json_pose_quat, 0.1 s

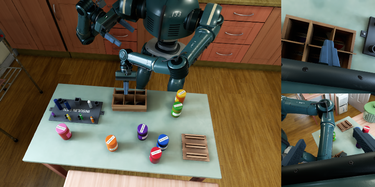R 349 -95 433, 3 92 -40, 100 -1 4, 110. L 405 -80 103, 52 22 -83, 39 -92 0, 0. Base. Camera 934 245 909, -55 -24 -80, -42 91 1
{"right": {"position": [0.349, -0.095, 0.433], "rotation": [0.373, -0.585, -0.596, -0.403], "gripper": 0.110}, "left": {"position": [0.405, -0.080, 0.103], "rotation": [0.058, -0.936, -0.193, -0.290], "gripper": 0.000}, "base": [0.000, 0.000, 0.000]}

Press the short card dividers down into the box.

{"left": {"position": [0.394, -0.055, 0.108], "rotation": [0.060, -0.936, -0.193, -0.290]}}
